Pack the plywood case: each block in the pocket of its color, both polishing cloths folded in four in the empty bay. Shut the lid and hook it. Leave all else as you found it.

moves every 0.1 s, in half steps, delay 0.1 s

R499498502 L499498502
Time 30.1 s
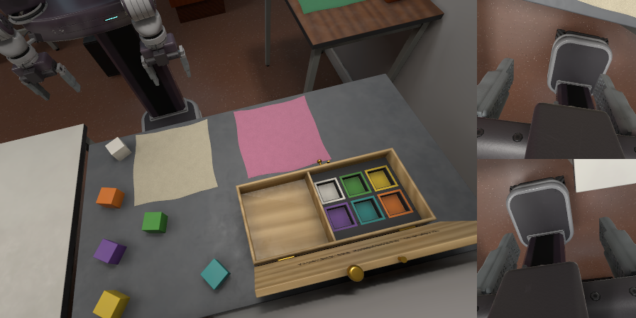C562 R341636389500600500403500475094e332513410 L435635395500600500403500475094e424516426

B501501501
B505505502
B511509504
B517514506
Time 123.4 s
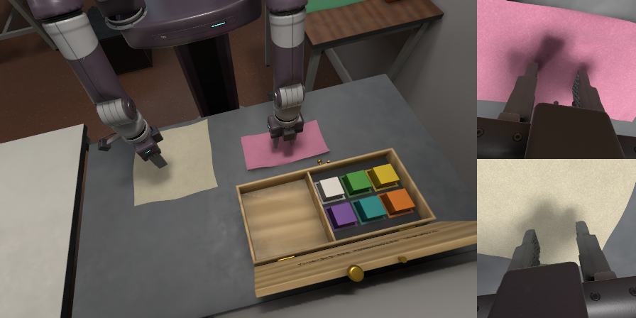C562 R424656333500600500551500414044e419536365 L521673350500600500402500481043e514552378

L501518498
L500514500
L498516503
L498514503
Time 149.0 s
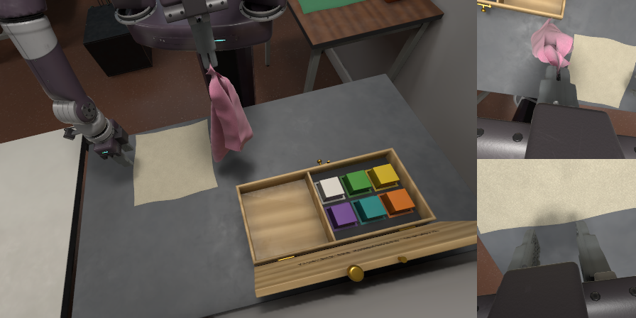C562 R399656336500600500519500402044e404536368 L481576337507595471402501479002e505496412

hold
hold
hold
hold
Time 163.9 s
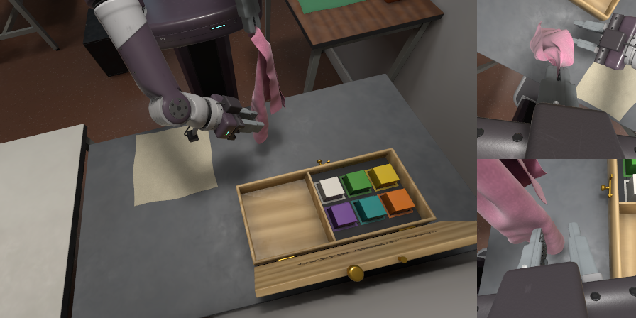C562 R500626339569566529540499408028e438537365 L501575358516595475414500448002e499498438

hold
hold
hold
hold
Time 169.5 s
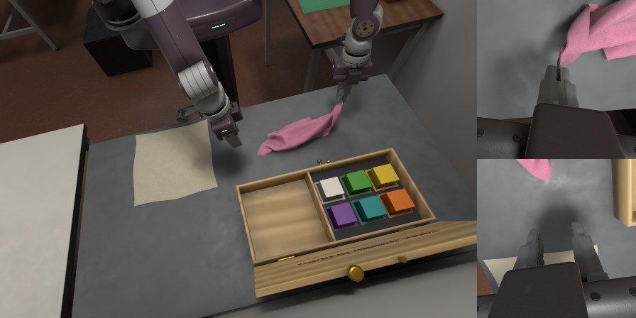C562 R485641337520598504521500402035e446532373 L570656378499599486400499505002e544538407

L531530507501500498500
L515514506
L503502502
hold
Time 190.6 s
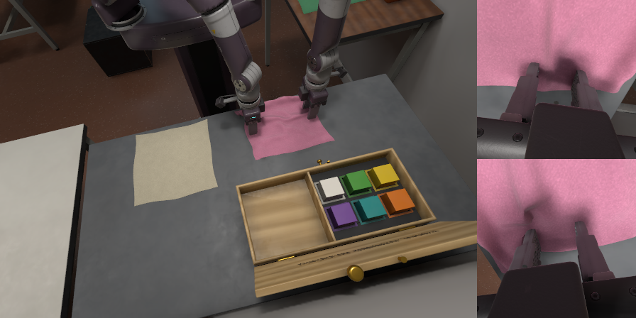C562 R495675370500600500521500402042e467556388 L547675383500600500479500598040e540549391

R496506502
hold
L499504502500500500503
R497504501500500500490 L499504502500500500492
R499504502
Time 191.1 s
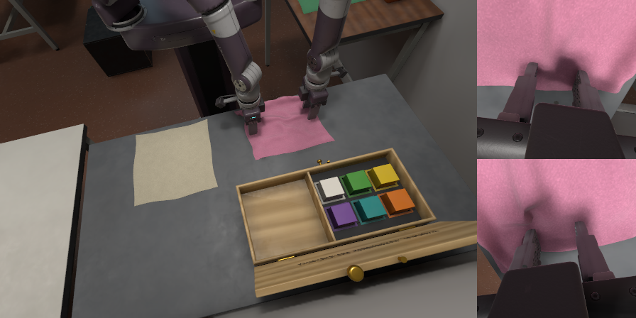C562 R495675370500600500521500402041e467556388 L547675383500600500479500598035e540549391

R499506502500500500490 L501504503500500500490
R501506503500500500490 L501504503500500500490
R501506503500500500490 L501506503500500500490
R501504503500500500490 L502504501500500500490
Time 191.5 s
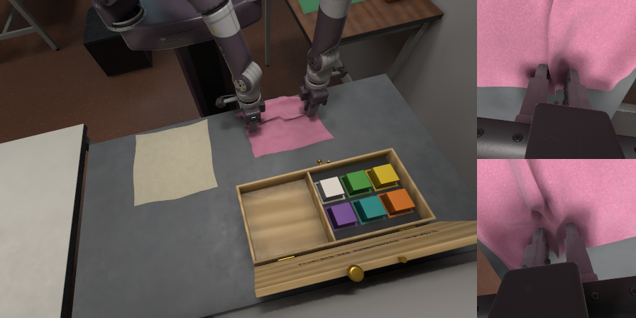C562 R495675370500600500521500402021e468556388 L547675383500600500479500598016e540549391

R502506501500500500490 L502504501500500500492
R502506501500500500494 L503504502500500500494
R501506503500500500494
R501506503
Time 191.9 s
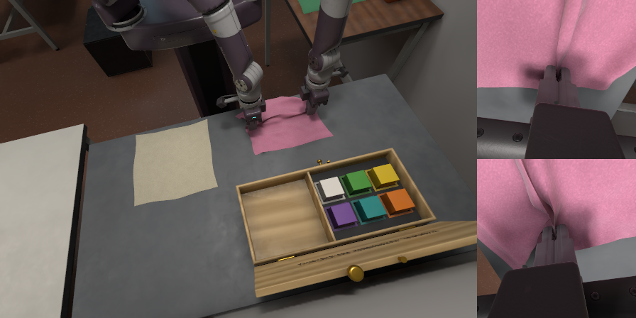C562 R496675370500600500520500402003e468556388 L548675383500600500479500598004e540549392

hold
hold
R499500502 L499500502
R499494502 L499494502
R496478502 L499478502500500500495
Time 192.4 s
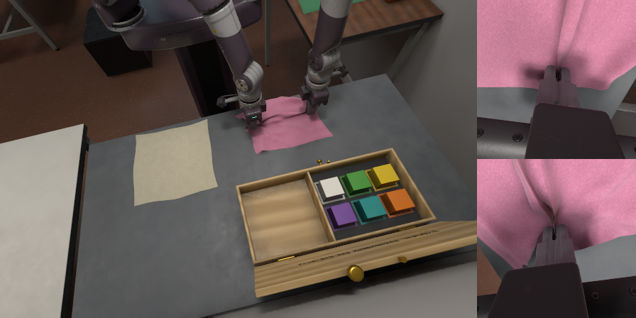C562 R496675370500600500520500402002e468556388 L548675383500600500479500598003e540549392

R494458501 L494458501
R491436499 L493436500
R491422496 L495422497
R493418493 L498418492
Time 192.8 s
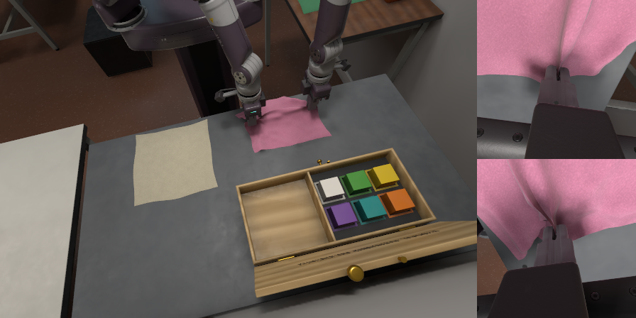C562 R495665370500600500521500402002e464545389 L548664383501600500479500598002e537536395

R497418491 L504420488
R496416488502498501500 L507418486
R496420488 L507420486502498501500
R497434491 L504434491
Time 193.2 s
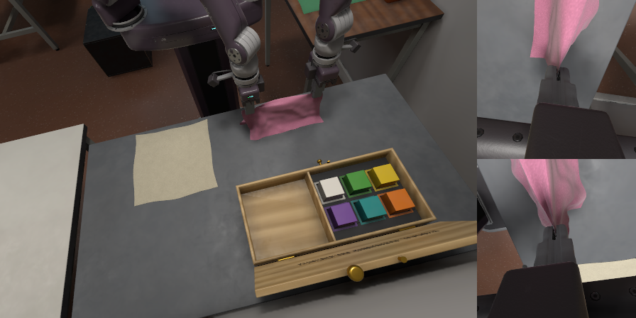C562 R495646367500600500521500402002e458532391 L549646380500600500479500598002e531523401

R498450492 L505452493
R496474495 L502474497
hold
L500498500
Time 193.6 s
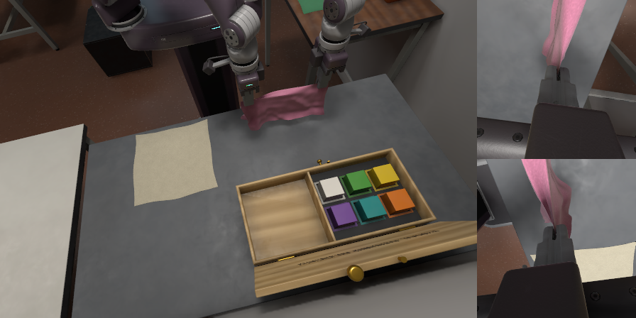C562 R495638366500600500521500402002e456528392 L549638379500600500479500598002e529518404

hold
hold
hold
hold
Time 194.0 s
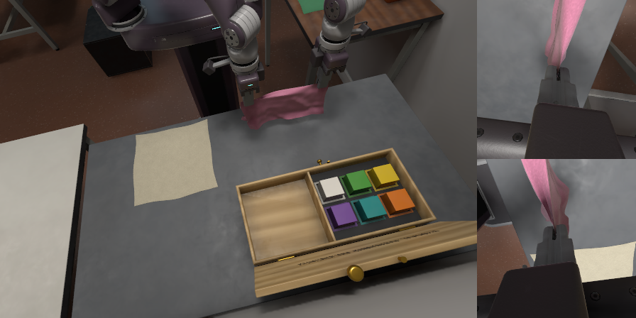C562 R495638366500600501521501402002e456528392 L549638378500600500479500598002e529518404

hold
hold
hold
hold
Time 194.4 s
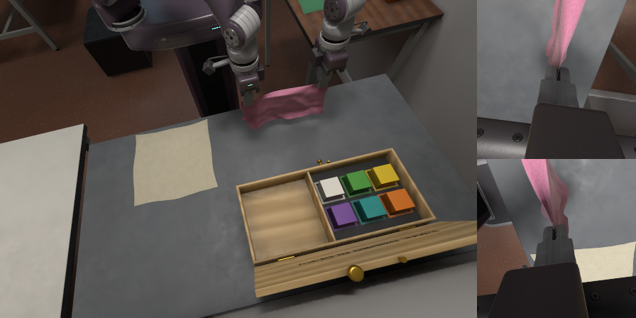C562 R495638366500600501521501402002e456528392 L549638378500600500479500598002e529518404

hold
hold
hold
hold
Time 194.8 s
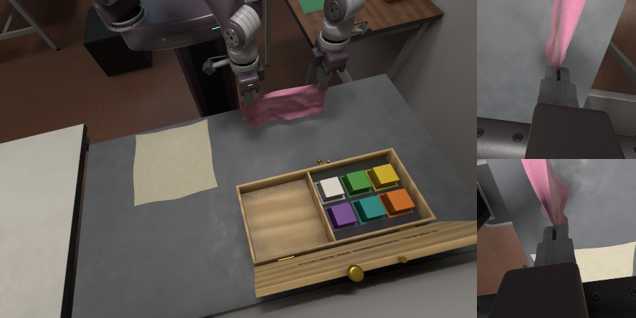C562 R495638366500600501521501402002e456528392 L549638378500600500479500598002e529518404

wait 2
R501490481 L504490481
R503484471 L506484470
R494484513 L498484513
R485486557 L489486555
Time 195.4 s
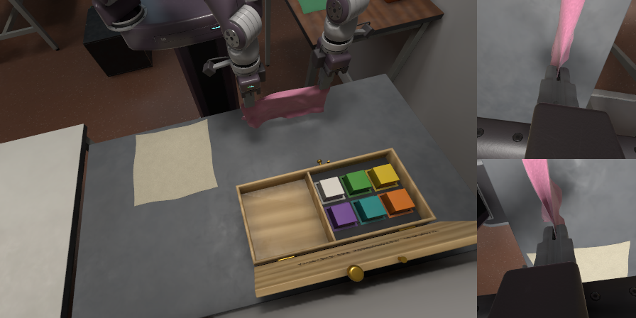C562 R495636362500600501521501402002e455527392 L550636375500600500479500598002e529517405

R493488517 L497488515
R506496460 L508494460
R499502487 L502500487
R488504543 L490504542
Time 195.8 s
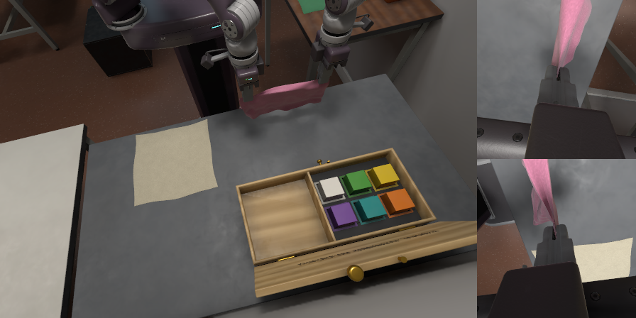C562 R495634364500600500521501402002e455527392 L550634376500600500479499598002e528517405

R490508532 L492506533
R497514493 L500512493
R503514478 L506516477
R500512486 L504512483
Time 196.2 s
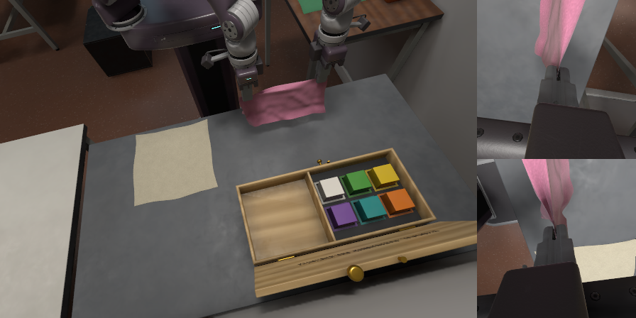C562 R494636367500600500521500402002e456528392 L549636380500600500478500598002e529518404

R497506498 L501504496
hold
hold
hold
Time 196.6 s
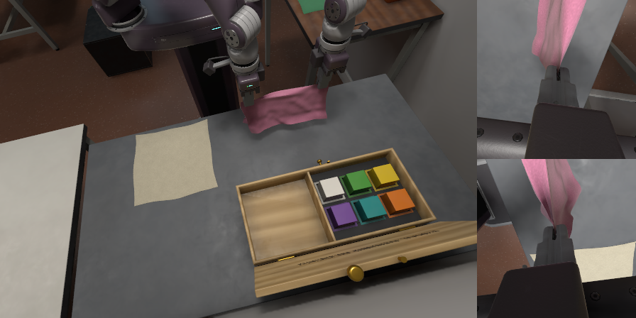C562 R495638366500600501521501402002e456528392 L549638378500600500479500598002e529518404

hold
hold
R497500501
hold
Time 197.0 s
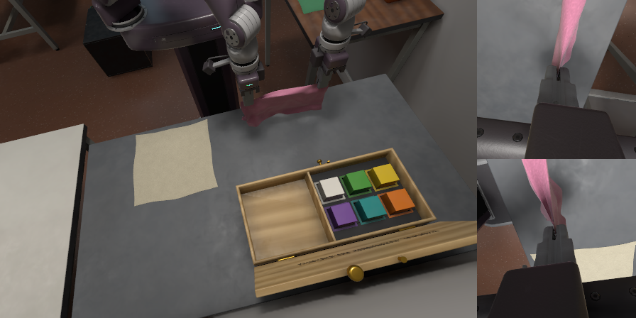C562 R495638366500600501521501402002e456528392 L549638378500600500479500598002e529519404

hold
hold
hold
hold
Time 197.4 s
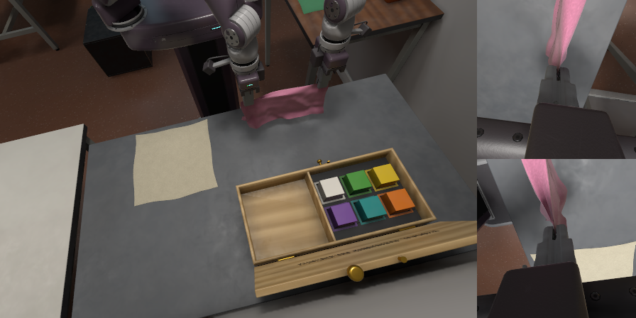C562 R495638366500600501521501402002e456528392 L549638378500600500479500598002e529519404

hold
hold
hold
hold
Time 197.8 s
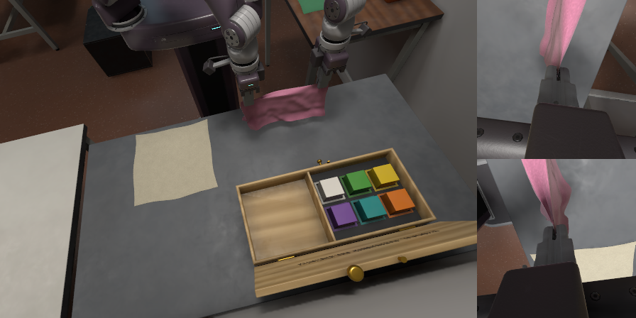C562 R495638366500600501521501402002e456528392 L549638378500600500479500598002e529519404

hold
hold
hold
hold
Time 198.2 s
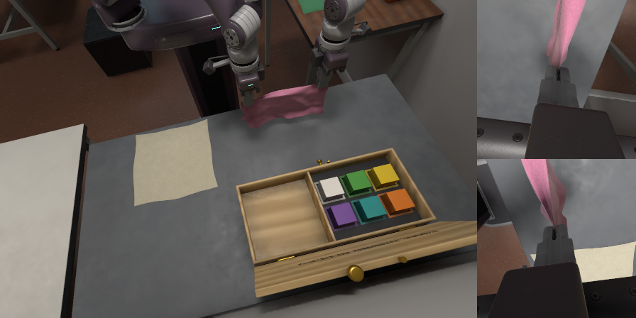C562 R495638366500600501521501402002e456528392 L549638378500600500479500598002e529519404

hold
hold
hold
hold
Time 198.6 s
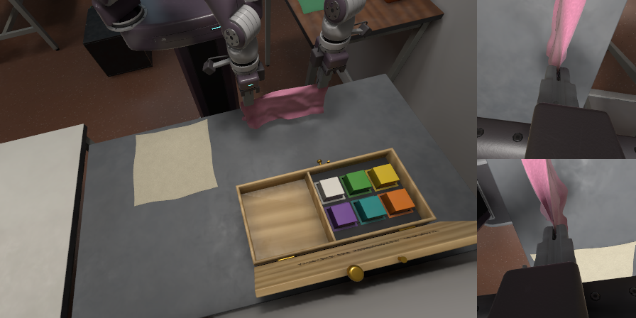C562 R495638366500600501521501402002e456528392 L549638378500600500479500598002e529519404

hold
hold
hold
hold
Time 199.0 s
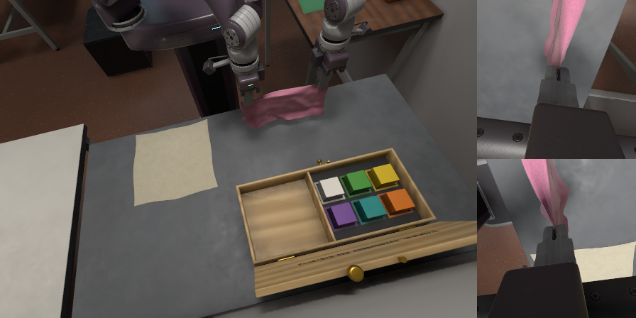C562 R495638366500600501521501402002e456528392 L549638378500600500479500598002e529519404

hold
hold
hold
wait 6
R498516492 L501516491
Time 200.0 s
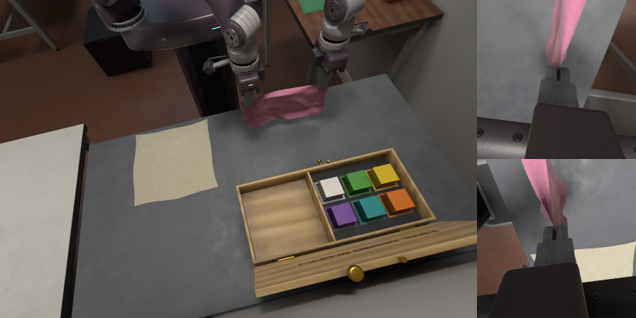C562 R495638366500600501521501402002e456528392 L549638378500600500479500598002e529519404

R502534480 L504534481
R504546469 L507544469
R506552463 L507550461
R506554456497500501500 L508552457
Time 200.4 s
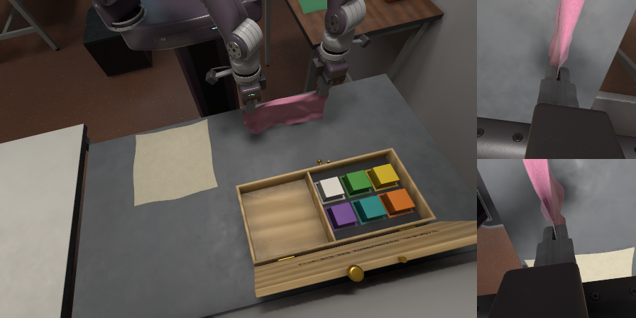C562 R496647359499600501521501402002e459537387 L551647372499600501479499598002e533527396

R507552451 L510550454
R508550450 L510550451
R509550448 L509550448
R511550449 L509548448
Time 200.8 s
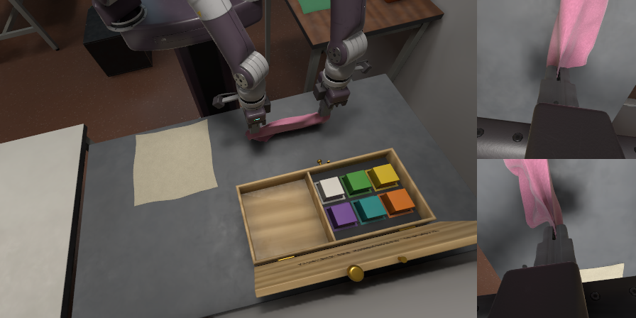C562 R498657349499600500521501402002e462550379 L553658362499600501479499598002e535540388

R509548452 L509546452
R508544457 L508544457
R507542459 L508540460
R506538463 L508536464
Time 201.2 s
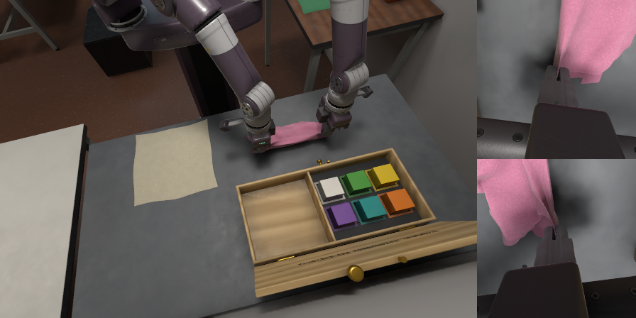C562 R500668339499600500521501402002e463565373 L555668352499600501479499598002e536552382

R505530472499500497526 L506530470498500499526
R503514482 L503514482
R500498493 L499496494
R498478499 L498474499
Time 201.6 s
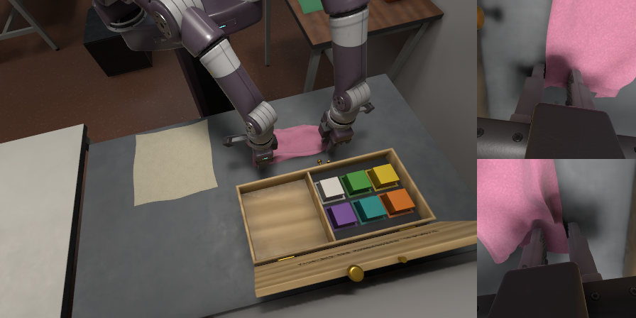C562 R502673333499600501521501402028e463571371 L557673346499600501479499598028e536557380

R496460499498500499503 L496456499
R477444498498498499500 L489450502501488498500
R451440497500494500507 L481452504501474498503
R425458496500492500500 L477468506500466500500
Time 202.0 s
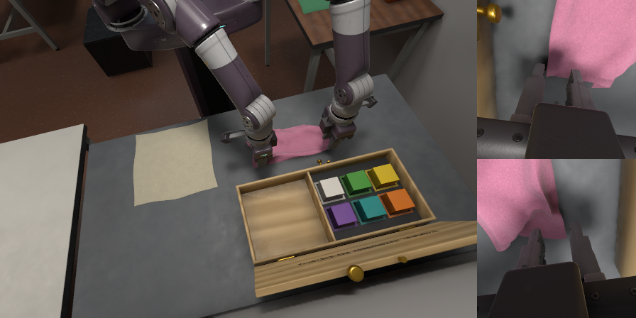C562 R498664333500600499523499403039e460559371 L555665346500600500472500596028e534549381

R405478497500490500504 L474484506500464500500
R397488497501488503500 L473494508500464500500
R395492498501488503500 L474498509500464500503
R395492498500488500500 L474500509500462500500
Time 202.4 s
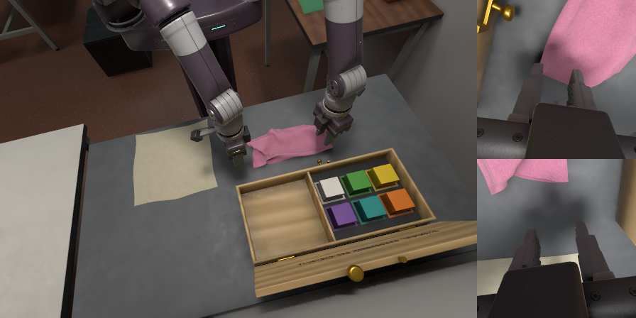C562 R478659332500600499531500405042e449548369 L550662348501600500447500585034e531546381

R395492498500488500500 L473498508500462500500
R395492498501488503500 L472498509500464500500
R395492498501488503500 L474500509500464500500
R395490498501488503500 L474500509499464502500
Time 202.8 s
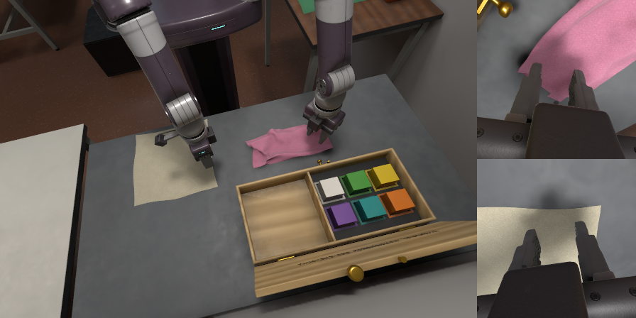C562 R455658331500600499539499408042e436541366 L544662349501600501425500566034e528544381

R396490496499488502500 L473498508499464502504
R397492497500488500500 L473498508500462500500
R405492497502488501500 L473500511500462500500
R425494499501492503500 L474500509500464500500
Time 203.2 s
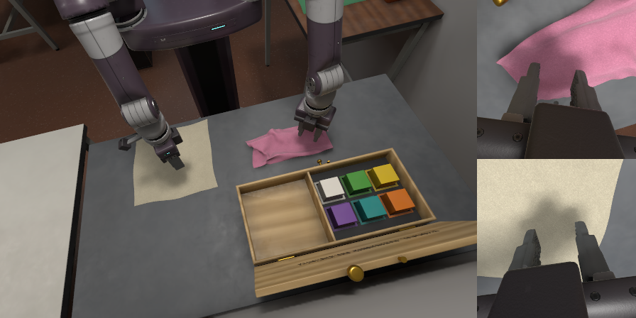C562 R433656330501600500547499412042e422537364 L539662351500600500409500542038e525543381

R447496500499494502500 L474500509500464500503
R474498499 L474500509500464500500
R492498502 L476500510500464500500
L476504510500464500500
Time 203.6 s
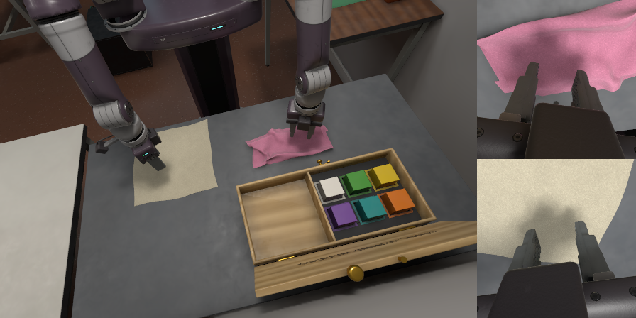C562 R423655330500600499551499414042e418536364 L533662352501600500401500514041e521542381

L474508509499464502503
L474516509499464502500
L477526508500468500500
L484536506500478500500
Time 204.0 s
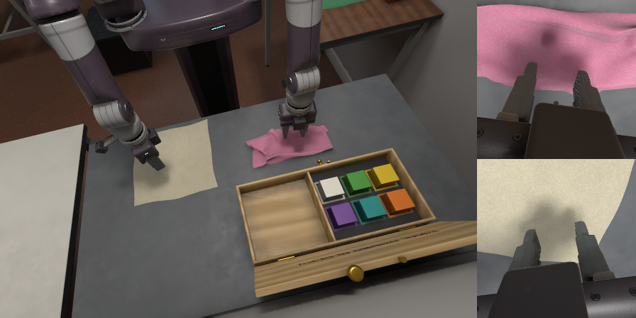C562 R423655330500600499551500414042e418536364 L528666354500600500401500487044e519545379

L493536503500488500500
L498522503
L499506502
R499498502
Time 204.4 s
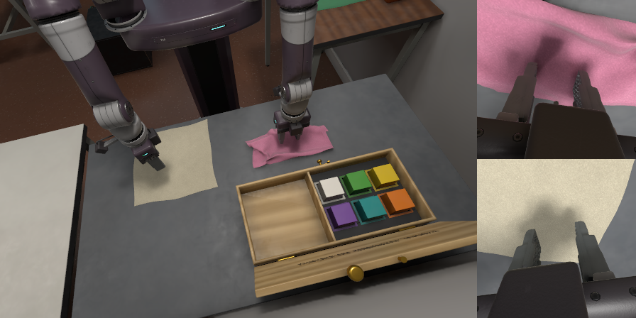C562 R423655330500600500551500414042e418536364 L526672354500600501402500479044e518549377

hold
hold
hold
L502498501
hold
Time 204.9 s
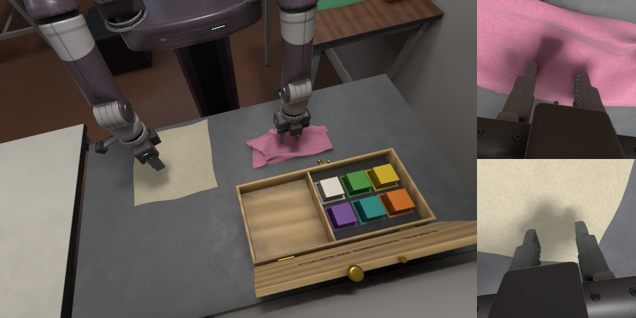C562 R423655330500600500551500414042e418536364 L526672354500600501402500479044e519549378

R502500501
L501498503
hold
hold
hold
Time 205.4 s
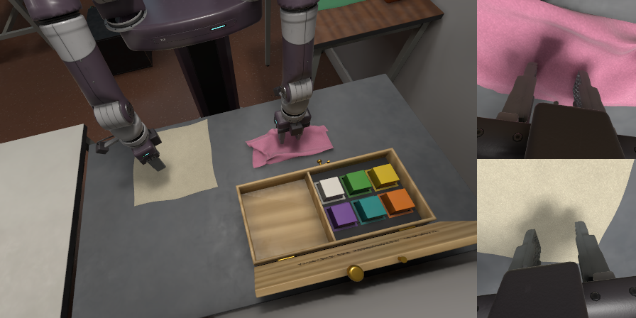C562 R424656330500600500551500414042e418537364 L526672355500600501402500479044e519549378

L497500493498502499500
L496504481497504501500
R499498502 L498510479
L497516491
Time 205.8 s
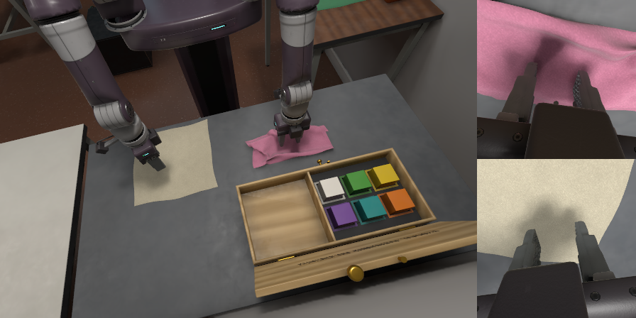C562 R424656330500600499551500414042e418537364 L526673351500600500402500480044e518551376

L498518499
L499520502
L501520503
L499516504
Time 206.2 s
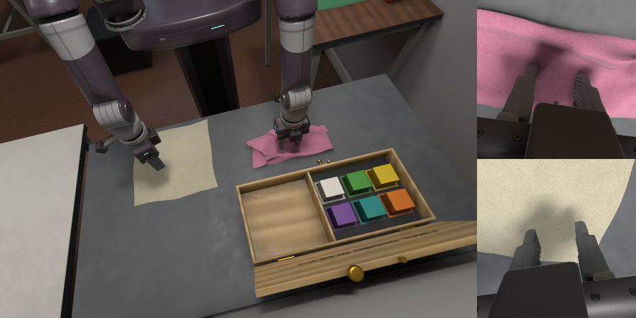C562 R423655331500600499551499414042e418537364 L526675351500600500402500481044e518553376

L499512504
L499512504502500501500
hold
L501510506500500500500
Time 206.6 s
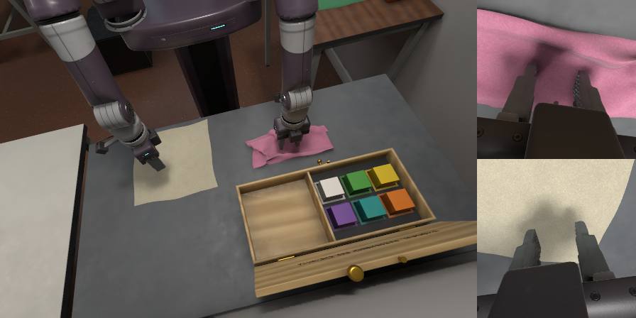C562 R423656330500600499551500414042e418537364 L526675351500600501402500481044e518553376

hold
hold
L501510506500500500490
L500508507
L500510507500500500490
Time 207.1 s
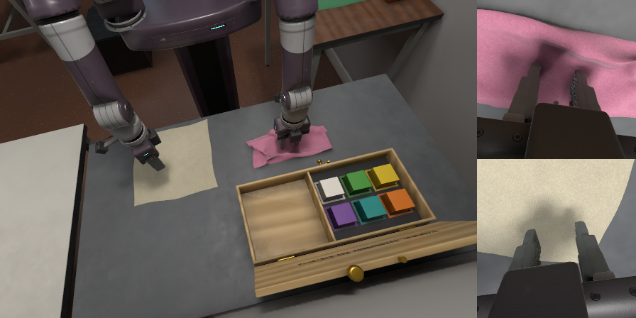C562 R423656330500600499551500414042e418537364 L526675351500600501402500481034e518553376

L499510509500500500490
L499510509500500500490
L498510510502500501490
L498510510502500501491
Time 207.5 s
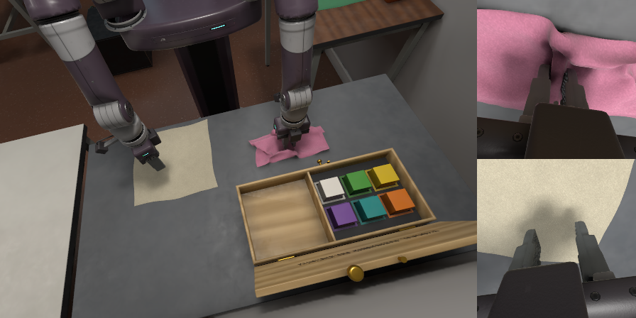C562 R423656330500600499551500414042e418537364 L526675351500600501402500481015e518553376

L499510512500500500492
L499510512500500500495
L498510510502500501495
L499510509502500501495
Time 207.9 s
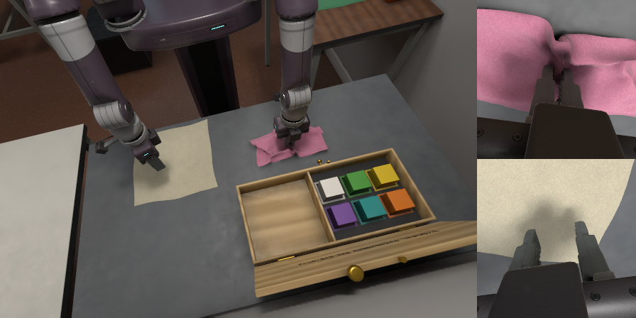C562 R423656330500600499551500414042e418537364 L526675352500600500402500481009e518553376

hold
hold
L499498504
L500496507
L499496504
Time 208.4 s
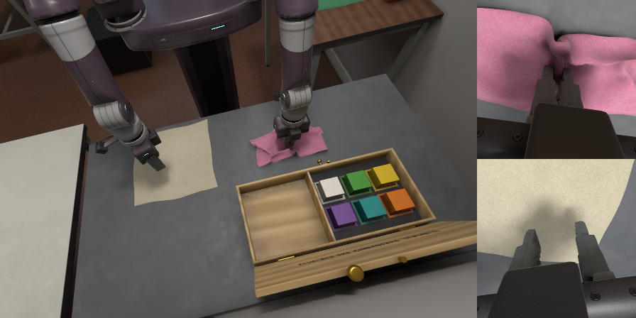C562 R423656330500600500551500414042e418537364 L526675352500600501402500481009e518552376

L499494504
L498492503
L499490502
hold
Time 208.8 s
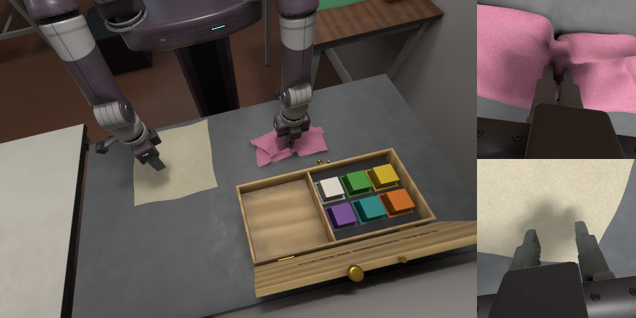C562 R423655330500600499551500414042e418537364 L526674353500600501402500481009e518551377

hold
hold
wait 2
L499504502
L499510502500500500511
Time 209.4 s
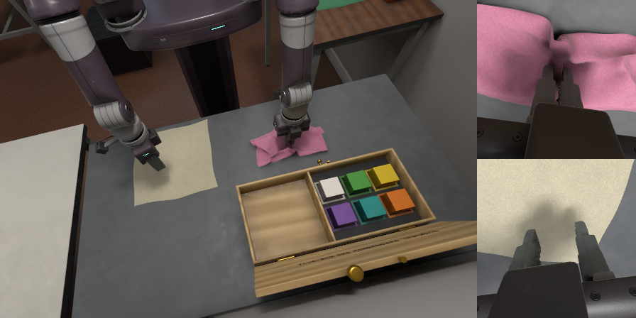C562 R423655330500600500551500414042e418537364 L526673352500600501402500481009e518551376

L501508503
hold
hold
hold
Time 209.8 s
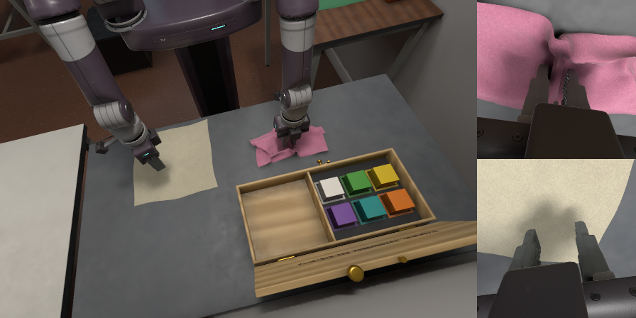C562 R424656330500600500551500414042e418537364 L526675352500600501402500481020e518552376

L497498508
L495498514500500500490
L498498510500500500490
L499498504500500500494
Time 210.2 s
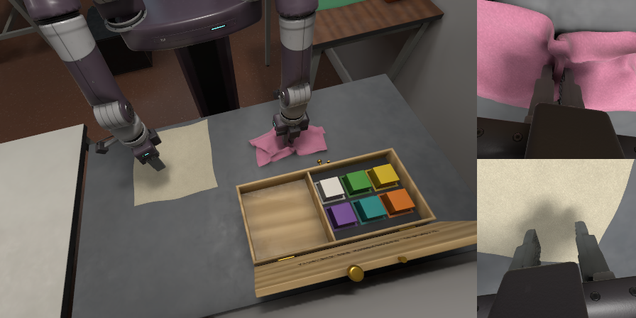C562 R423656330500600500551500414042e418537364 L525675354500600501402500481011e518552377

L499500502500500500494
L500500500
hold
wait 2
L499500502
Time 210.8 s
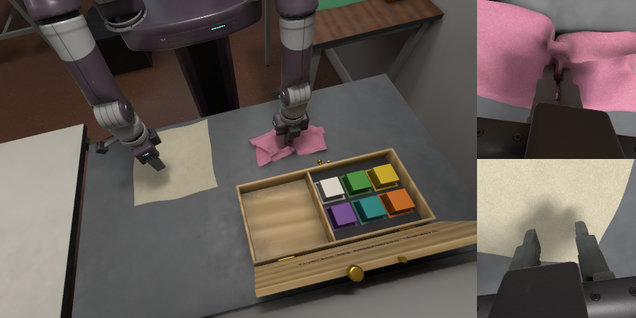C562 R423656330500600500551500414042e418537364 L525675354500600501402500481008e518552377

L499504502
L499508502
L500510500
L501506498500500500503
L501502498
